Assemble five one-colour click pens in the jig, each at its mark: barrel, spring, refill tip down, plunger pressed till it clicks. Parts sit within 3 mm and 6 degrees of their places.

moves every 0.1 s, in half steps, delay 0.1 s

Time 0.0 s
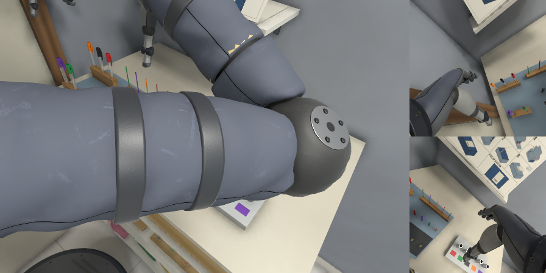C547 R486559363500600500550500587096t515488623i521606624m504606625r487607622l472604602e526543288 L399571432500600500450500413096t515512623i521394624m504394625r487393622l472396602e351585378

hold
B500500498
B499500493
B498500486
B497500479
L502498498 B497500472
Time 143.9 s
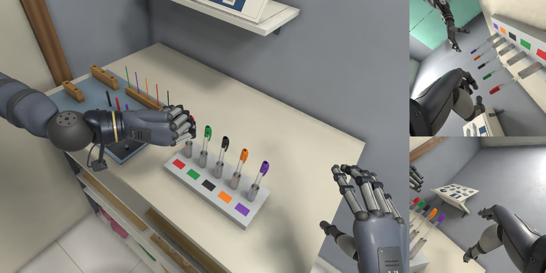C547 R565594303493542590497409542096t515488623i521606624m504606625r487607622l472604602e550567181 L497590350556510582417499556008t518469606i518437608m506457574r491460567l479461559e377566351

hold
L500512500
L500526500
L500546500
L500562500e506528483
L500570500498500498500e507530481
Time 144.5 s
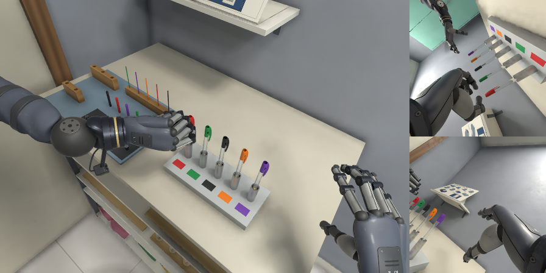C547 R565594303493542590496409542096t515488623i521606624m504606625r487607622l472604602e550566181 L497596350556510582417500556008t517469606i518437608m506457574r491460567l479461559e377569349

L500568500e507530481
L500552500e506522485
L500536498
hold
L498506500
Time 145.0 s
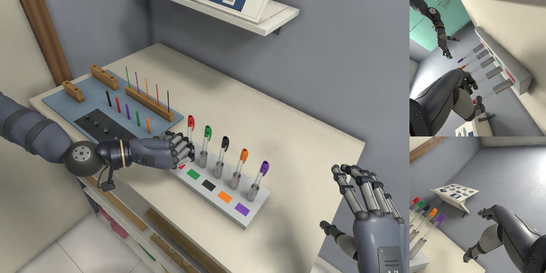C547 R565594303493542590496409542096t515488623i521606624m504606625r487607622l472604602e550566180 L497611350556510582417501556008t517469606i518437608m506457574r491460567l479461559e378575345

hold
L500500500
L502498502
L505498507
L508500515
L511500523500498502500
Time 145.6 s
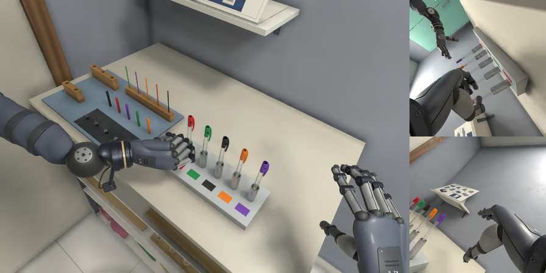C547 R565594303493542590496409542096t515488623i521606624m504606625r487607622l472604602e550567180 L497612351556510582417501556008t517469606i518437608m506457574r491460567l479461559e379576345

L516500528
L516500524
L511500519
hold
L501500504
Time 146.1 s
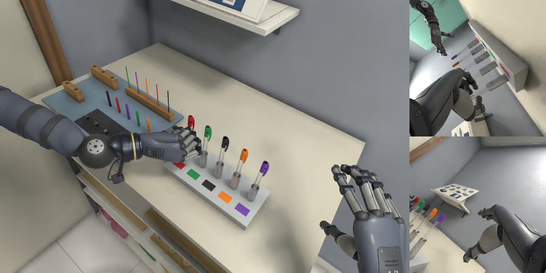C547 R565594303493542590497409542096t515488623i521606624m504606625r487607622l472604602e550567180 L501612357555511583417500555008t517469606i518437608m506457574r491460567l479461559e381575346

hold
Lt500495500i500505500
hold
Li501506500
Lt500498500i501506500
Li501506500
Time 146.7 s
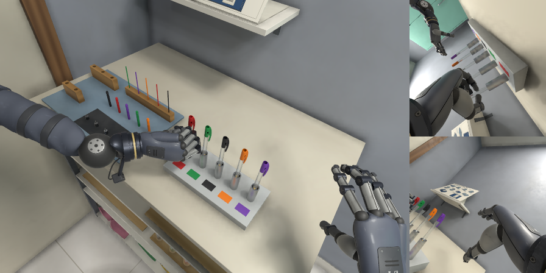C547 R565594303493542590497409542096t515488623i521606624m504606625r487607622l472604602e550567180 L501612357555511583417500555000t518465607i519442608m506457574r491460567l479461559e381575346

Lt500502499i500501499
Lt500499498i500502497m500500498r500499498l500500499
Lm500500497r500500497l500500497
Lt501497499i501504499m500500497
Lm500500497r500500497l501499497
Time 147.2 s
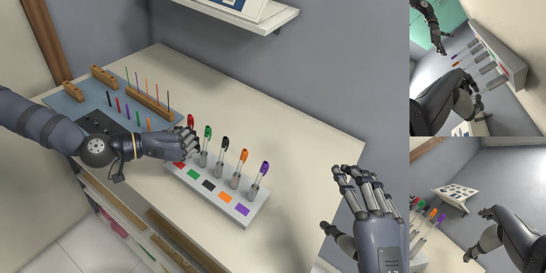C547 R565594303493542590497409542096t515488623i521606624m504606625r487607622l472604602e550567180 L501612357555511583417500555000t517465605i519445607m507456571r491460564l479461557e381575346

Lm500500497r500500497
Lt500497499i500504498m500500497l500499498
Lm500500497r499500497l500500498
Lm500500497l500500498
L500498502r500499498l500499498
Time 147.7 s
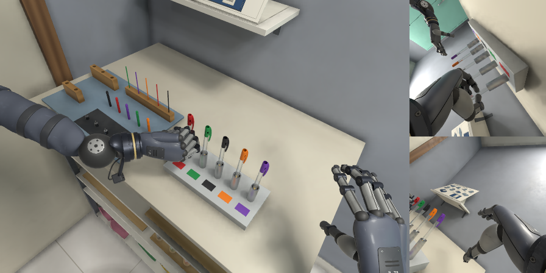C547 R565594303493542590497409542096t515488623i521606624m504606625r487607622l472604602e550567180 L501612357555511583417500555000t518465606i519445608m507456567r490460561l479460554e381575346

L500486500m500499498
L500470500r500499499
L500458500
L500452500e497474519
L500454500r500499499
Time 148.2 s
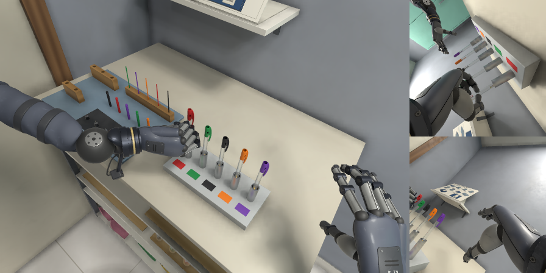C547 R565594303493542590496409542096t515488623i521606624m504606625r487607622l472604602e550567180 L501606357555511583417500555000t518465606i519446608m507455564r490459558l478459552e381573347

L500464500
L500480498
hold
hold
L500500500
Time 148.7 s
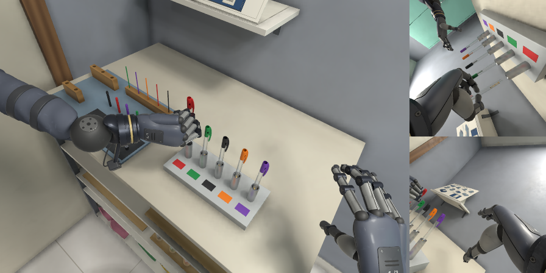C547 R565594303493542590496409542096t515488623i521606624m504606625r487607622l472604602e550567180 L501599357555511583417500555000t518465606i519446608m507455564r490458558l478459552e380569350

L500498500
L500484500
L500466500
L500442500502500500500t500496499i501505498
L498422500
